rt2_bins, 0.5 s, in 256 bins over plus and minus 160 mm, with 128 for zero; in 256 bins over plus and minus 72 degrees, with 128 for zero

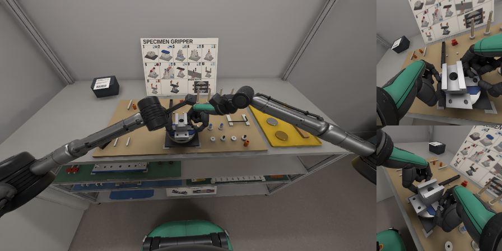R 477 -41 71, -25 38 -89, 83 56 0, 4, tips 17 33 107, 18 61 108, 7 44 74, -10 40 65, -21 39 60. L 479 50 72, 8 -19 -98, -93 -37 0, 0, tips 18 -36 106, 20 -56 108, 6 -44 69, -10 -41 61, -21 -40 55. Base. Head -3 40. Camera 146 -4 455, 67 -4 -74, -5 -100 1

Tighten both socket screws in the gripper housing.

0 128 128 128 128 128 128 242 129 129 128 128 128 128 128 128 128 128 128 128 128 128 128 128 128 128 128 128 128 255 128 125 126 128 131 126 128 128 127 128 128 128 128 128 127 128 128 128 128 128
